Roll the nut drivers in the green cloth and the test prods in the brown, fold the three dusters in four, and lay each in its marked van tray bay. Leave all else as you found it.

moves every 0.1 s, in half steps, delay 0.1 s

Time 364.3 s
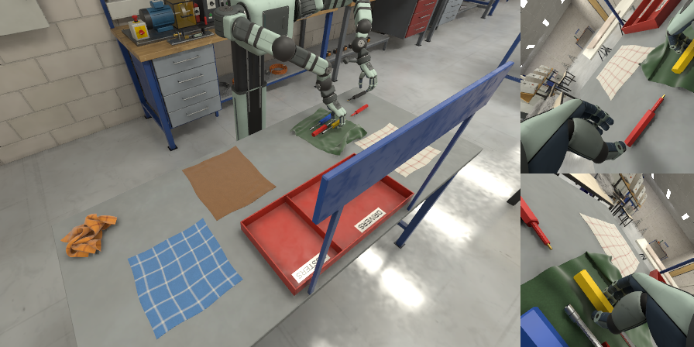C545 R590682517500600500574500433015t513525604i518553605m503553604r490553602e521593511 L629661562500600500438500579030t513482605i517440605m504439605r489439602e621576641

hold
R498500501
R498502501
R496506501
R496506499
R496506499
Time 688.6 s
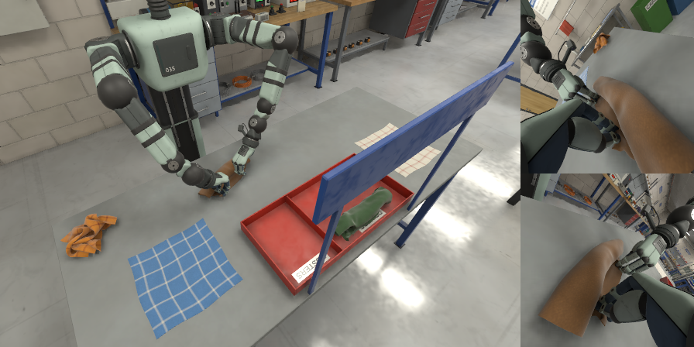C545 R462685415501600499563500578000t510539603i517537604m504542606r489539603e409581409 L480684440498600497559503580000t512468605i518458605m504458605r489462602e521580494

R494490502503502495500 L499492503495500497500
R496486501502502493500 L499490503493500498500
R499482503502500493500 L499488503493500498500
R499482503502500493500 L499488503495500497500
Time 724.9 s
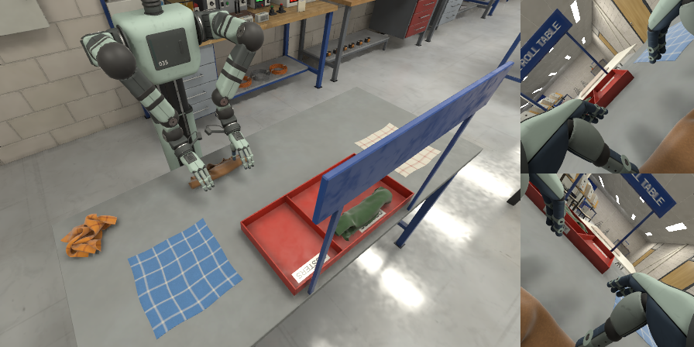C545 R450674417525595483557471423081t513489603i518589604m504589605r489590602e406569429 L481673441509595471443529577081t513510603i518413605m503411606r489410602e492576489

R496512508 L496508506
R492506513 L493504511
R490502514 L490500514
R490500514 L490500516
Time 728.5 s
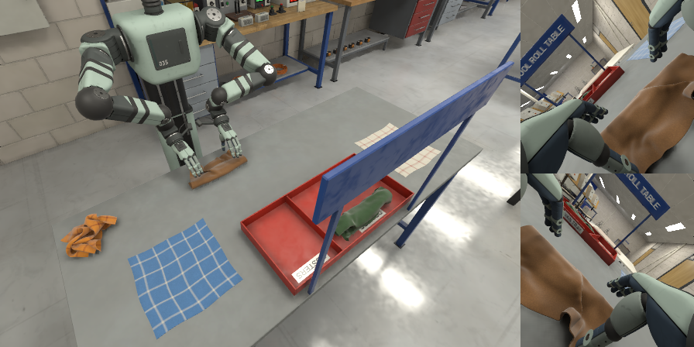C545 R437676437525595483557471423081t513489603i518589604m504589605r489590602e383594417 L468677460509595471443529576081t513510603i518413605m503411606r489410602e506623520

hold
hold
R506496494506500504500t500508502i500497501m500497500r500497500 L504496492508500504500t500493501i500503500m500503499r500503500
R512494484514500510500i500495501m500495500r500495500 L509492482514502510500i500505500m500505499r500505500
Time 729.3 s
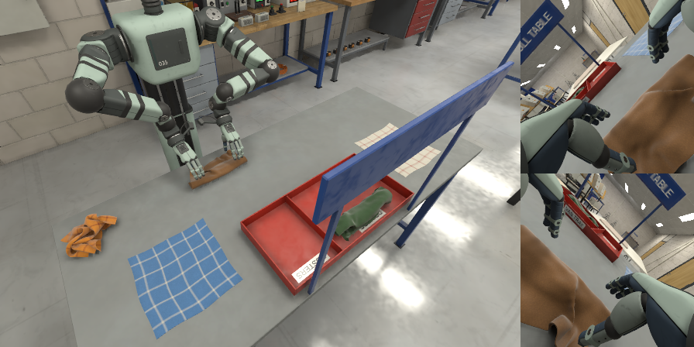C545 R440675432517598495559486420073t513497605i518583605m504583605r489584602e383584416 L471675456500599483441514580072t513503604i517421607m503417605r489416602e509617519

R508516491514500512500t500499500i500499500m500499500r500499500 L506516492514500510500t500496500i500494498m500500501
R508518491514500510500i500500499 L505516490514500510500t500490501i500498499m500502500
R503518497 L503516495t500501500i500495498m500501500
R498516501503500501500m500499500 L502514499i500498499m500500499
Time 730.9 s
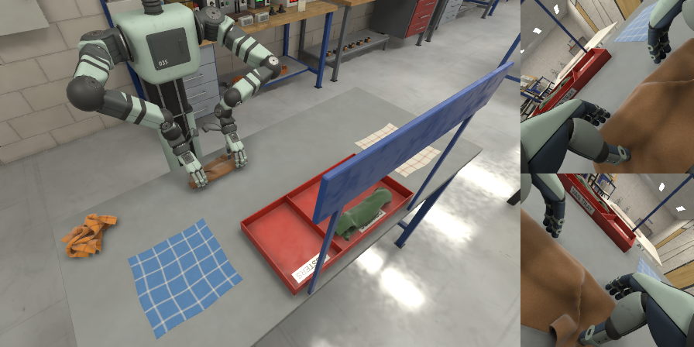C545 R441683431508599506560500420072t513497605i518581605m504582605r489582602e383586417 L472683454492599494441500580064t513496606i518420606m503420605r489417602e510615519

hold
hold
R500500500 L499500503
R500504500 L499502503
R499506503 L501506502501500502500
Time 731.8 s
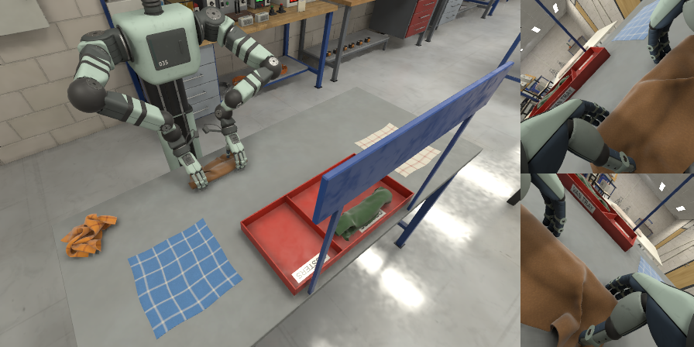C545 R441684430508599506560500420072t513497605i518581605m504582605r489582602e384587417 L472685454491599494441500580072t513503605i518418605m503419605r489417602e510616520

R498500501 L499502503
L499500503
hold
hold
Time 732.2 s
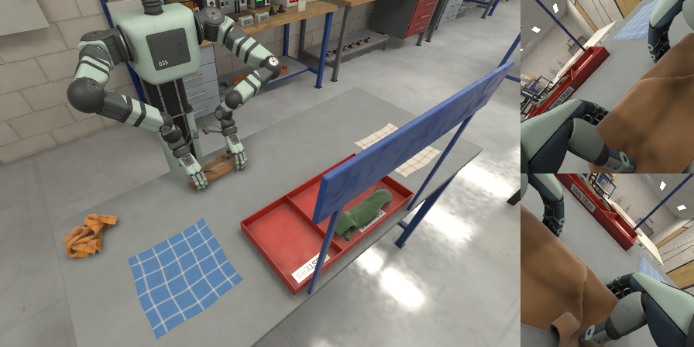C545 R441685430509599507560500420072t513497605i518581605m504582605r489582602e383587417 L472685454491599494441500580072t513503605i518418605m503419605r489417602e510616520

Rt500502500i500494501m500496500r500497500 Lt500498500i500503500m500504500r500503500
Rt500504500i500493501m500495500r500495500 Lt500496500i500505500m500505500r500504500
Ri500494500m500495500 Lm500505500r500504500
Rt500503500i500496500m500495500r500495500 Lt500497500i500504500m500505500r500504500
Rt500503500i500496500m500495500r500495500 Lt500497500i500505500m500505500r500504500
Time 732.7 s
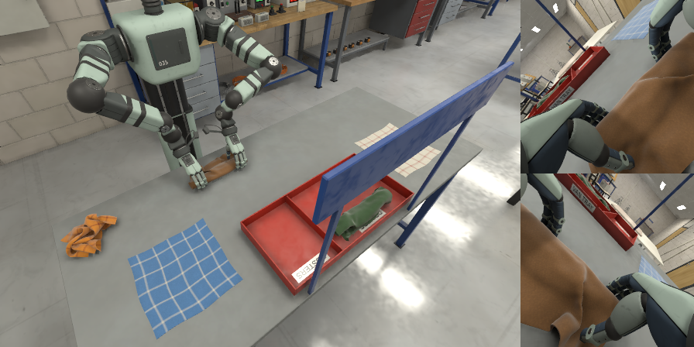C545 R441685430509599507560500420063t513500605i518575606m504577605r489578602e383587417 L472685454491599494441500580064t513500605i518422605m503423605r489421602e510616520

Rt500503500i500495500m500495500r500495500 Lt500497500i500505500m500505500r500504500
Rt500503500m500495500r500495500 Lt500497500i500505500m500505500r500504500
Rt500503500i500496500m500495500r500495500 Lt500497500i500505500m500505500r500505500
Rt500503500i500495500m500495500r500495500 Lt500497500i500505500m500505500r500505500
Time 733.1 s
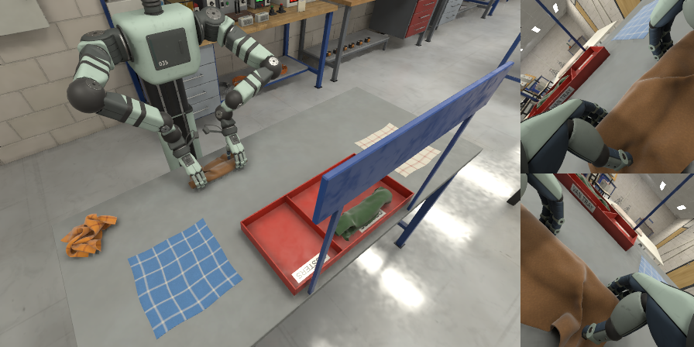C545 R441685430509599507560500420055t513504605i518570605m504572605r490572602e383587417 L472685454491599494441500580056t513497605i518428605m503429605r490426602e510616520

Rt500503500i500495500m500495500r500495500 Lt500497500i500505500m500505500r500505500
Rt500503500i500495500m500495500r500495500 Lt500497500i500505500m500505500r500505500
Rt500503500i500495500m500495500r500495500 Lt500497500i500505500m500505500r500505500
Rt500504500i500495500m500495500r500495500 Lt500497500i500505500m500505500r500505500
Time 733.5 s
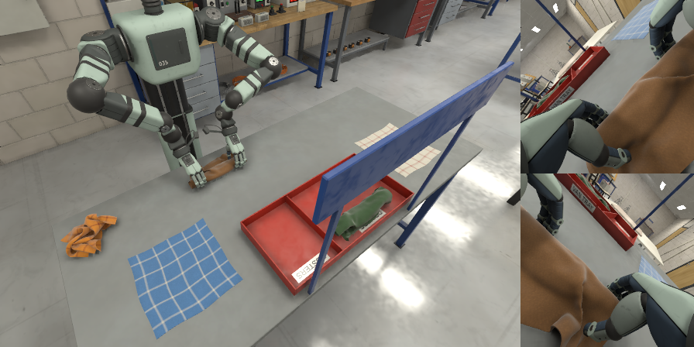C545 R441685430509599507560500420046t513507605i518565605m504566605r490566602e383587417 L472685454491599494441500580047t513493605i518434605m504435605r490432602e510616520

Rt500504500i500495500m500495500r500495500 Lt500496500i500505500m500505500r500505500
Rt500504500i500495500m500495500r500495500 Lt500496500i500505500m500505500r500505500
Rt500505500i500495500m500495500r500495500 Lt500496500i500505500m500505500r500506500
Rt500505500i500494500m500495500r500495500 Lt500495500i500506500m500505500r500506500
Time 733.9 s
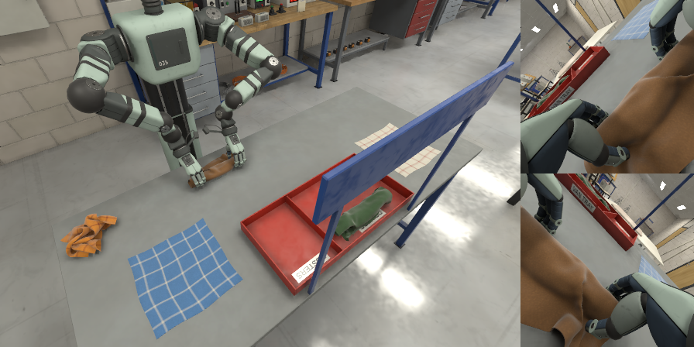C545 R441685430509599507560500420036t513511605i518559605m504559605r490560602e383587417 L472685454491599494441500580038t513490605i518439606m504440605r490438602e510616520

Rt500505500i500494500m500495500r500495500 Lt500495500i500506500m500505500r500506500
Rt500506500i500494500m500495500r500495500 Lt500494500i500506500m500505500r500506500
Rt500506500i500494500m500495500r500495500 Lt500493500i500506500m500506500r500506500
Rt500507500i500494500m500495500r500495500 Lt500493500i500507500m500506500r500506500
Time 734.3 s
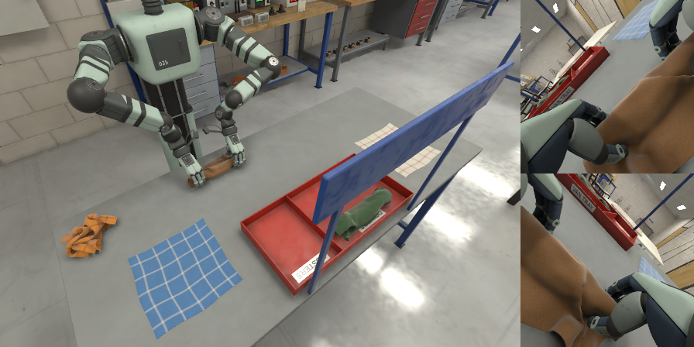C545 R441685430509599507560500420024t513516605i518552606m504554605r490554602e383587417 L472685454491599494441500580029t513487605i518445606m504446606r490445602e510616520

Rt500507500i500493500m500495500r500495500 Lt500495499i500508499m500506499r500506500
Rt500507500i500493500m500495500r500495500 Lt500497499i500509499m500507499r500506500
Rt500507500i500492499m500495500r500495500 Li500503499m500507499r500506500
Rt500508499i500492498m500495500r500494500 Lr500506499
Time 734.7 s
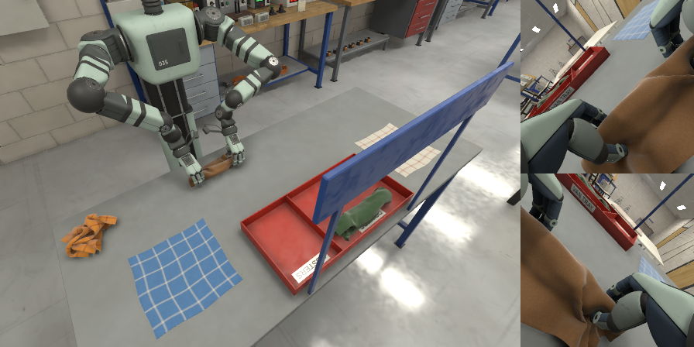C545 R441685430509599507560500420010t513524605i518545606m504547606r490547602e383587417 L472685454491599494441500580023t512487605i518451606m503452606r490453603e510616520

Rt500508499m500494500r500494500 Lm500506500r500506499
Rt500509499m500494499r500494500 Lm500506500r500506500
Rt500504499i500498499m500494499r500495500 Lm500507499
Rt501510497i499494498m500497498 Lt500492499i500502499m500503498r500502500
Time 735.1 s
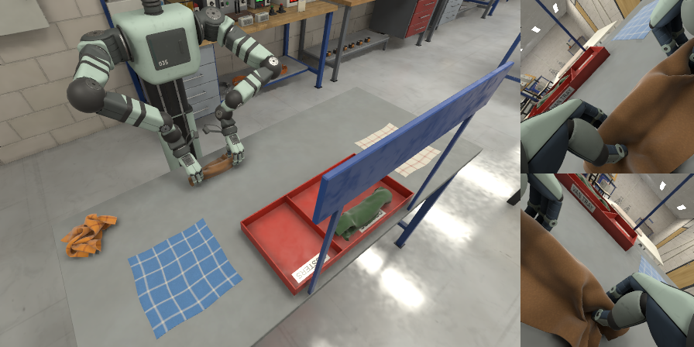C545 R441685430509599507560500420004t512526606i518542605m504543606r489541603e383587417 L472685454491599494441500580021t513487605i518451605m503456607r489459602e510616520

Rt502516495i499491496m500496497 Lt501486498i500505498m500504497
Rt502520494i498490496m500495497 Lt501481497i499507498m501505497
Lt501481497i499507498
Lm501507497
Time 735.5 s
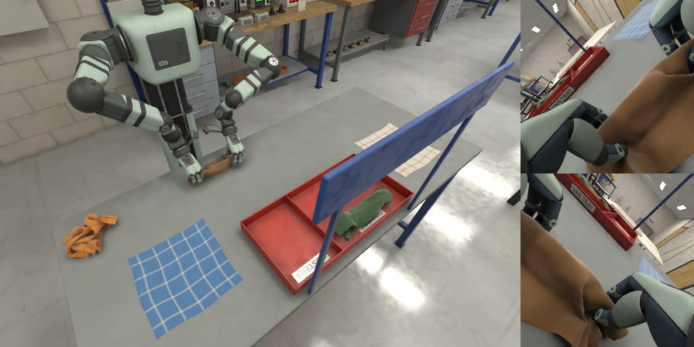C545 R441685430509599507560500420003t512527605i517542605m503542606r489538603e383587417 L472685454491599494441500581019t513486605i518454605m503455606r489461602e510616520

Lt501481497i500507498r500501500
Lm500509497
Lt501480496i500508497
hold
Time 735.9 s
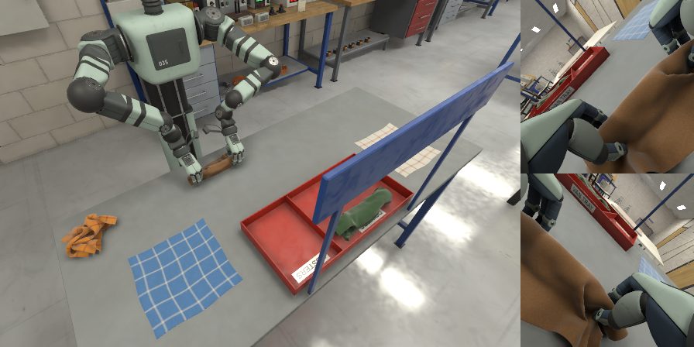C545 R441685430509599507560500420002t511527605i515541605m503542606r489539603e383587417 L472685454491599494441500580018t513486605i518454605m503456607r489461603e510616520

Lt501479496m501510496
Li499508498
hold
hold
Lt501478496i499509497
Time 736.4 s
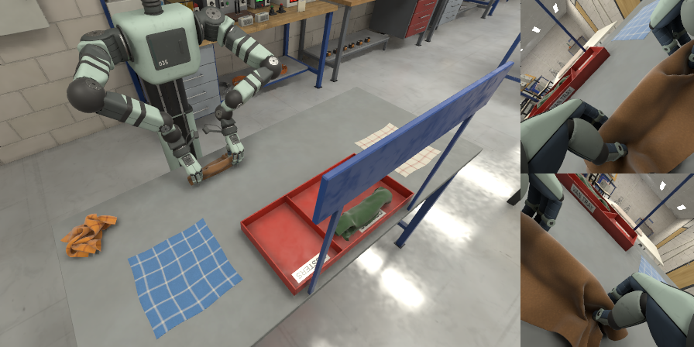C545 R441685430509599507560500420002t511527605i515541605m503542606r489539603e383587417 L472685454491599494441500580018t513486605i518455606m502456607r489461603e510616520

Lm502510496
hold
hold
Lt501477495
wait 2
R498494501 L499494503m501510495
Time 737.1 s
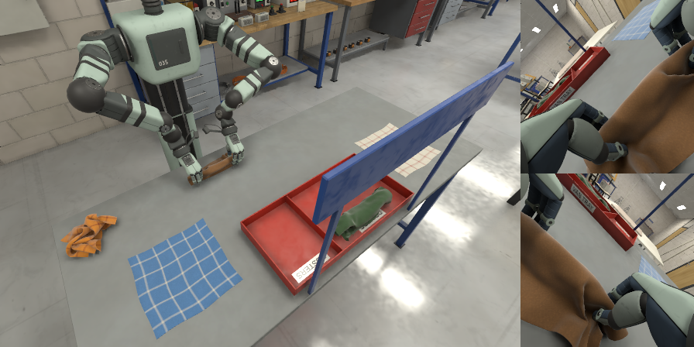C545 R441685430509599507560500420002t511527605i515541605m503542606r489539603e383587417 L472685454491599494441500580018t513486605i517456606m503456608r489461603e510616520

R498486501 L499488503
R501482502 L498482501
R499480503 L498480501
R499480503 L499480503
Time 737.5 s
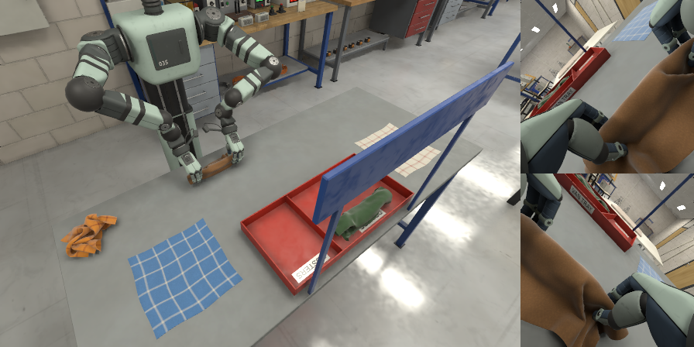C545 R441683430509599507560500420002t511527605i515541605m503542606r489539603e383586416 L472683454491599494441500581018t513486605i517455606m502456608r489461602e510615520

R499480503 L499480503
R499482503 L498480501
R501484502 L498482501
R500488500 L498488501
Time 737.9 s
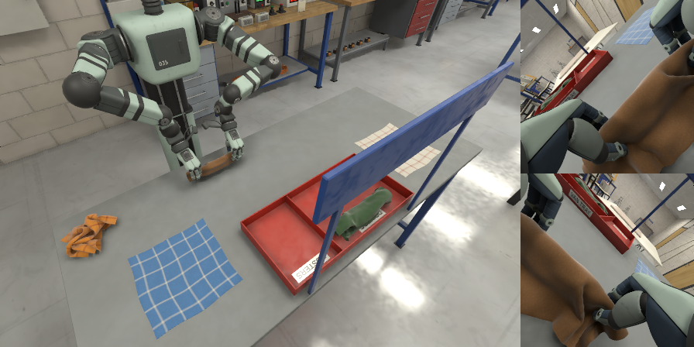C545 R441679430509599507560500420002t511527605i515541605m503542606r489539603e382583416 L472679454491599494441500580018t513486605i517455606m502456608r489461602e510614519

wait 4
L499498503
hold
hold
hold
R504484499497500499500 L503484497497500499500
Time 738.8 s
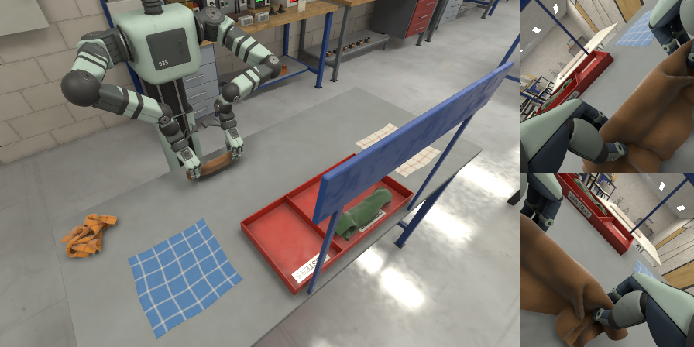C545 R441677430509599507560500420002t511527605i515541605m503542606r489539603e382582416 L472678454491599494441500580018t513486605i517455606m502456608r489461602e510614518

R510468492497500497500 L510468491
R511462490497500497500 L511460488497500497500e505466482
R511462488495500497500 L509460489497500497500e505456477
R511462488495500497500 L509462489497500497500e508454480
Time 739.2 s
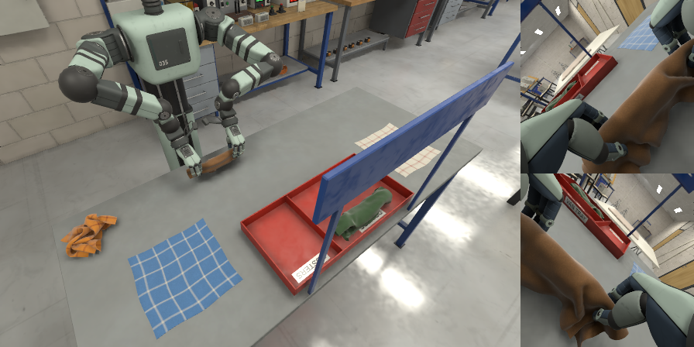C545 R443672429510599505560498420002t511527605i515541605m503542606r489539603e382578416 L474673452493599492441502581018t513486605i517455606m502456608r489461602e511610516

R513462487495500497500 L513464487495498497500e508452485
R520466483494500496500 L520466483494498496500e510456491
R524470477492500494500 L524468477492500494500e509468501
R527470472492500494500 L527470474492500494500
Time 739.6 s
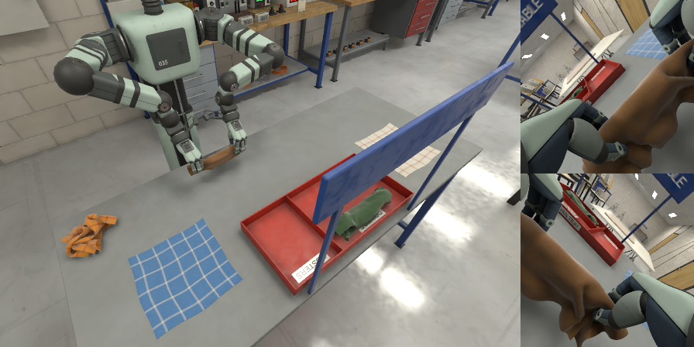C545 R446665425513599501560493420002t511527605i515541605m503542606r489539603e382573417 L478665448495599489440506580018t513486605i517455606m502456608r489461602e512600513

R529470474492500494500 L529472474492500494500
R529470474491500492500 L529470472491500492500
R526474477492500494500e500500500 L526472475491500492500
R514484485494500496500e502502499 L514482485
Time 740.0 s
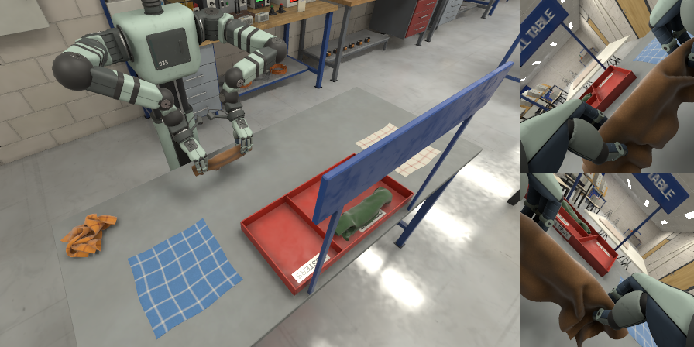C545 R454658418518598494559485421002t511527605i515541605m503542606r489539603e382570417 L485658441501598482441515579018t513486605i517455606m502456608r489461602e514595515

hold
L499498503498500501500
L497498503
R499498503
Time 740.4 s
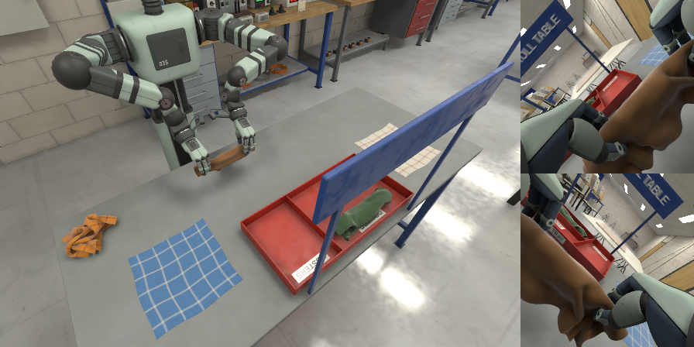C545 R455657416519598493559483421002t511527605i515541605m503542606r489539603e382570418 L487657440502598480441517579018t513486605i517455606m502456608r489461602e515595515

hold
hold
B501501500
B504507500
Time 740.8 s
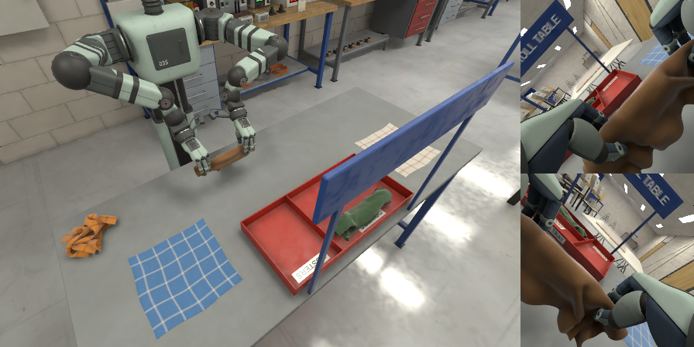C545 R455657416519598493559483421002t511527605i515541605m503542606r489539603e382570418 L486657440501598480441517579018t513486605i517455606m502456608r489461602e515595515

B510516500
B516525499
B521533499
B525541499
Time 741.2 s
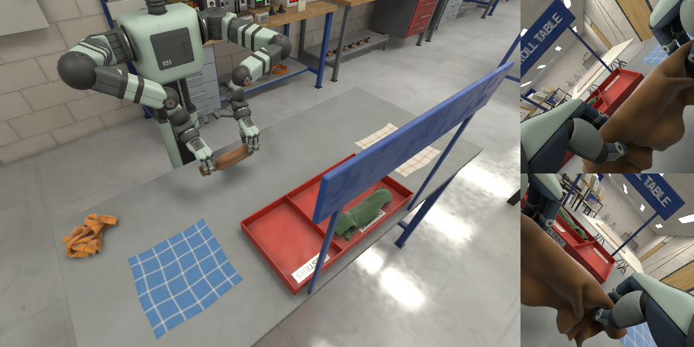C545 R464656416519598493559482421002t511527605i515541605m503542606r489539603e394570418 L495657440502598480442517579018t513486605i517455606m502456608r489461602e527595516

B529548499
B532552499
B534555499
L501498502 B534556499
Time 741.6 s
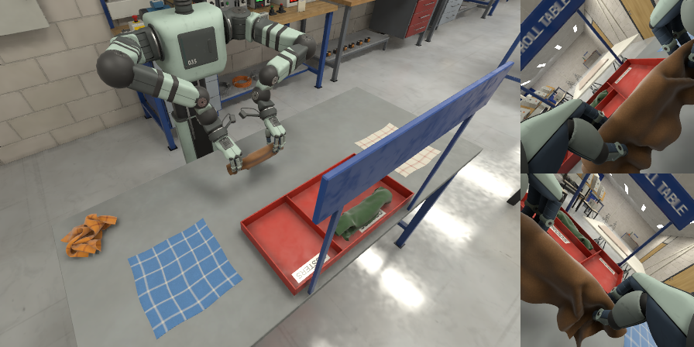C545 R485657418519598493559483421002t511527605i515541605m503542606r489539603e413570420 L517657441502598480442517579018t513486605i517455606m502456608r489461602e546595517

B535556499
B533553499
B532551499
B529547499
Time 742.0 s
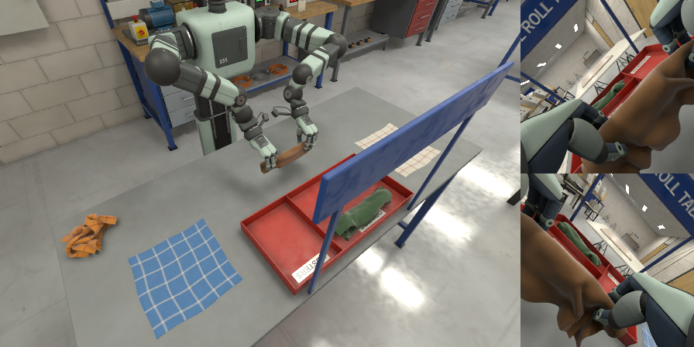C545 R514657420519598492558483421002t511527605i515541605m503542606r489539603e441570422 L546657443501598480442517580018t513486605i517455606m502456608r489461602e574595518

B524540499
B520533499
B515525500
B509515500
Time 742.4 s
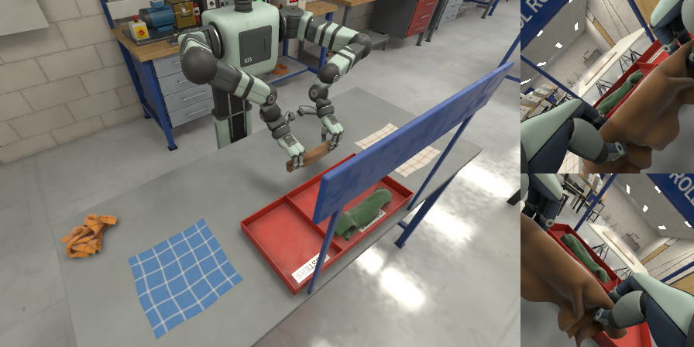C545 R537657422519598492558483420002t511527605i515541605m503542606r489539603e464570423 L568657445501598480442517580018t513486605i517455606m502456608r489461602e598595520

hold
hold
hold
hold
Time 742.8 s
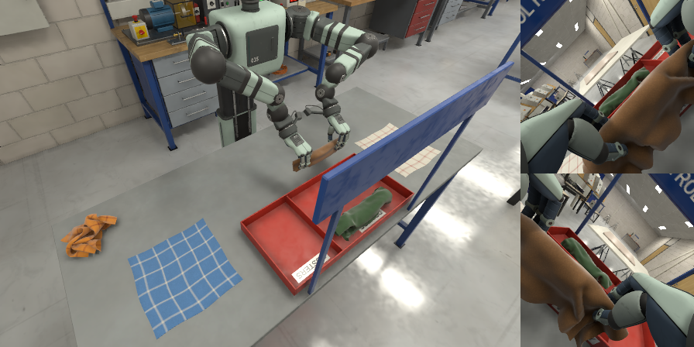C545 R539657422519598492558483420002t511527605i515541605m503542606r489539603e466570423 L571657445501598480442517580018t513486605i517455606m502456608r489461602e599595520

hold
hold
hold
hold
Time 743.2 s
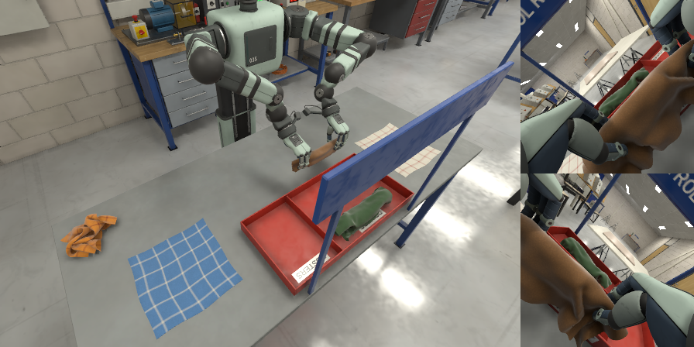C545 R539657421519598492558483420002t511527605i515541605m503542606r489539603e466570424 L571657445501598480442517580018t513486605i517455606m502456608r489461602e599595520

hold
hold
hold
hold
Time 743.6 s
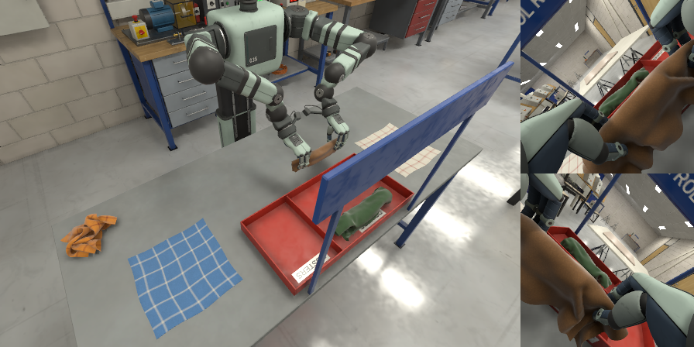C545 R539656422519598492558483420002t511527605i515541605m503542606r489539603e466570424 L570657445501598480442517580018t513486605i517455606m502456608r489461602e599595520

R515498482497500497500 L515498482497500497500
R530496463494500496500 L530496463494500496500
R536496455492500496500 L536496455492500494500
R536498455492500494500 L538496454492500494500
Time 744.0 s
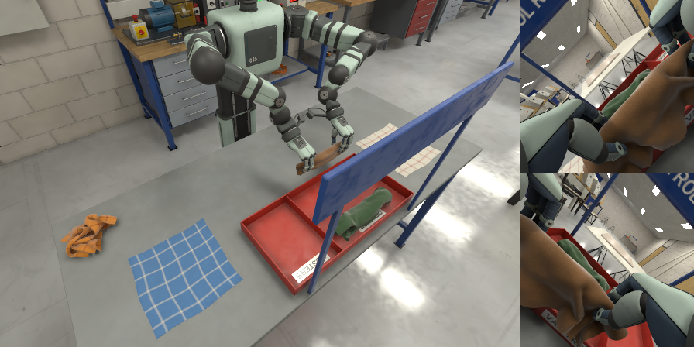C545 R544656415521597489558478421002t511527605i515541605m503542606r489539603e468571424 L576657438504597477443521579018t513486605i517455606m502456608r489461602e600594520

R536496455492500494500 L536496457492498494500
R536496455492500494500 L534494457492500494500e496500493
R534496455492500494500 L534496457492500494500e495502491
R534496455492500494500 L536496457492500494500e492502488
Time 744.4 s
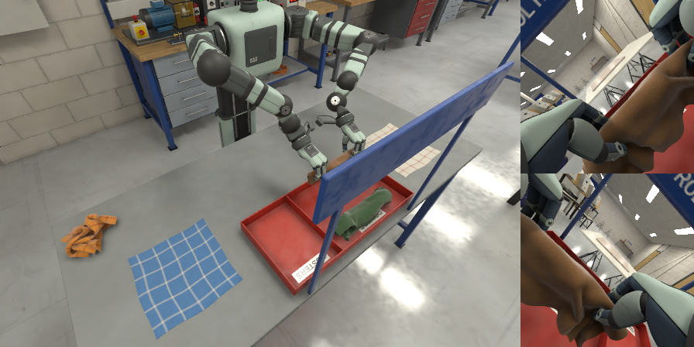C545 R553656404525595483556471423002t511527605i515541605m503542606r489539603e471573425 L584656427508595471444528578018t513486605i517455606m502456608r489461602e599593519

R534498457492498496500 L533498458492500496500
R533500460492500496500 L533500460492500496500
R531500460494500494500 L533500460492500494500
R531500460494500494500 L531500460492500494500
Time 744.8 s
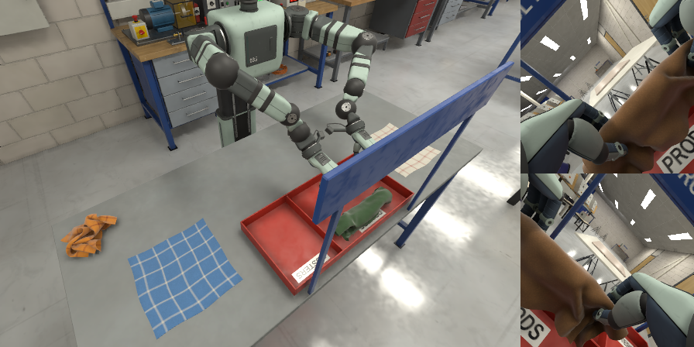C545 R561656394528594479556466424002t511527605i515541605m503542606r489539603e476576426 L592657418512594467445534576018t513486605i517455606m502456608r489461602e597593515

R533498460492500494500e523532507 L531500460492500496500
R531500460492500494500e526534508 L533500460492500496500
R531500459494500494500 L533500460492498494500
R530502463494500496500 L530502463492498496500
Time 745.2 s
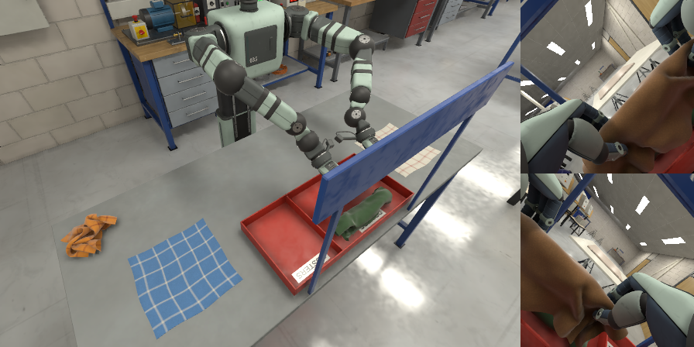C545 R567656386532591475555460426002t511527605i515541605m503542606r489539603e480580427 L599657409514591462446539574018t513486605i517455606m502456608r489461602e594594512

R518510477 L516510478495500497500
R504520494497500499500 L504520494
R499524503 L499524503i500510496
R497522503 L497522503
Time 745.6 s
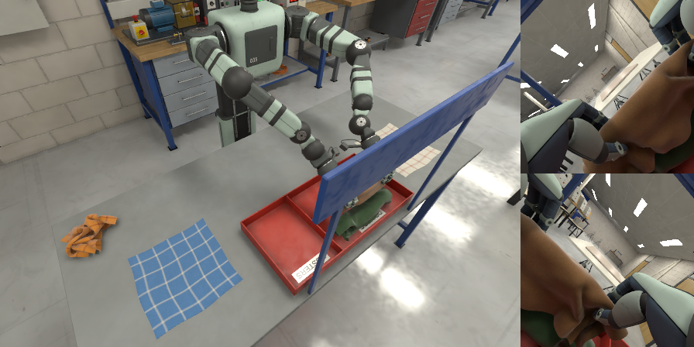C545 R571660381533590473554458427002t511527605i515541605m503542606r489539603e485586430 L603660405516590460446542573018t513486605i517455606m502456608r489461602e590596508

R496524501 L499524503
R499524503 L499524503
R492520509 L494518508
R487512517 L487512519
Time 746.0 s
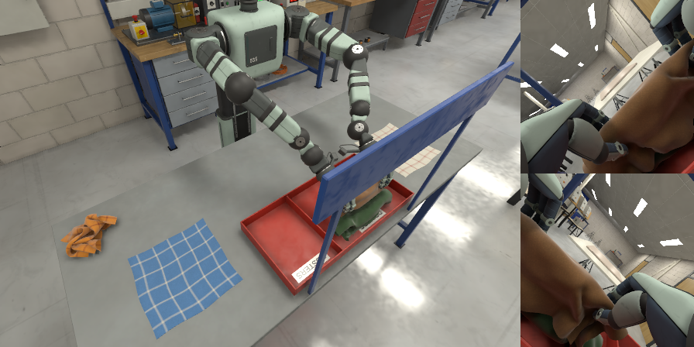C545 R571665382533590472554458427002t511527605i515541605m503542606r489539603e486590431 L603666405516590460446542573018t513486605i519456606m502456608r489461602e588600507

R484508522 L485510524i498509497e506512511
R484508522 L487508523e506512511
R486510521 L486510521
R485510519 L485510519t501476495
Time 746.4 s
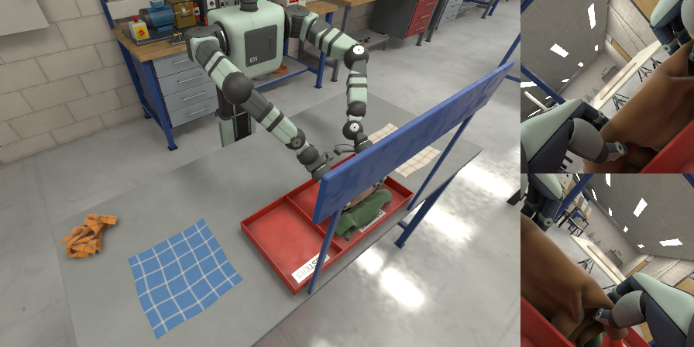C545 R568668386533590472554458427002t511527605i515541605m503542606r489539603e484590430 L600668409516590460446542573018t513486605i518456606m502456608r489461602e590601509

R485506519503500501500 L487508519503500501500
R485504519 L485504519i499510496
R487502519503500501500 L487500519503500501500
R487502519503500501500 L487500519
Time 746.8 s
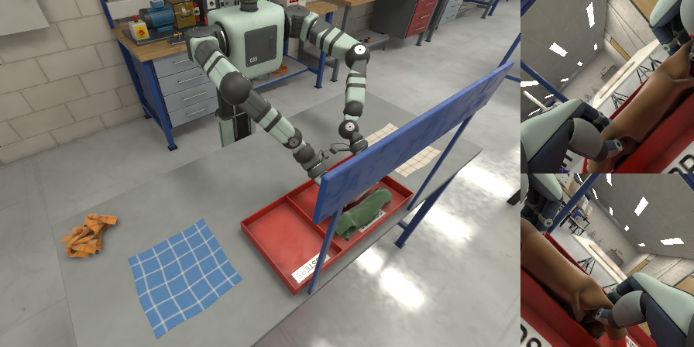C545 R565670390533591474554459426002t512527605i515541605m503542606r489539603e482589429 L597671413515591461446541574009t513480605i517455606m503461606r489462602e592601511

R485502519503500503500 L487502519503500503500
R485504519 L486504521
R487502519503500501500 L486504521503500501500
R487504519503500503500 L485506519505500503500t500487497i500508497m501503498
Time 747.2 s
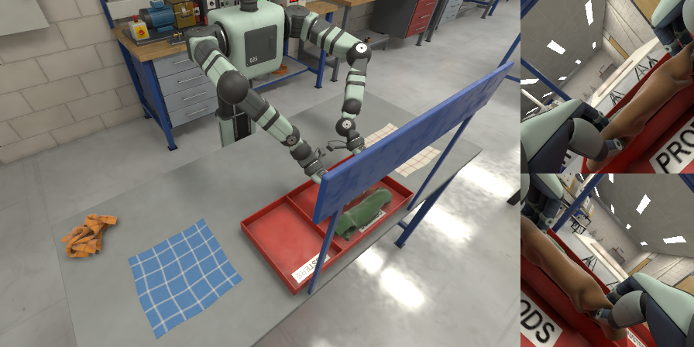C545 R563671394531592476555462426002t512527605i515541605m503542606r489539603e481588428 L594671417514592463445539574009t513480605i517455606m503462605r489462602e594601514

R488506516506500504500e492506496 L488508516506500504500t500488498m501503499
R492510513508500506500 L492510513508500506500t500487497
R491512511508500506500 L491510511508502506500t500486497i499509497
R491510511508500506500 L491510511508502506500t500484497m500504498
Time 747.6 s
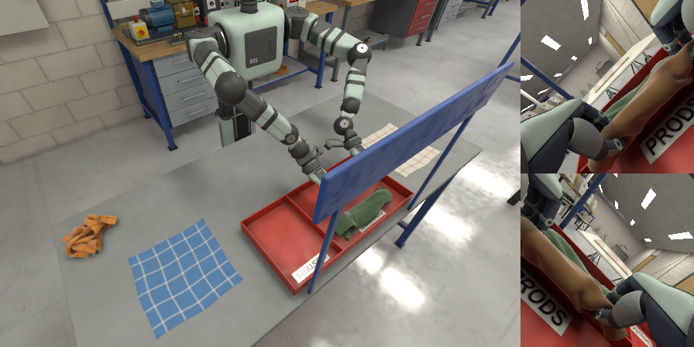C545 R561673397528594480556467424002t511527605i515541605m503542606r489539603e480588427 L592674420511594467444533576009t514480605i518455606m504461606r489462602e595602514

R492512513508500506500 L490512514509500508500t500483496i499511496
R492510513508500506500 L492510513509500508500m501505497
R493510511511500507500 L494510513510500505500t500483495
R493510511511500507500 L493510511510500505500
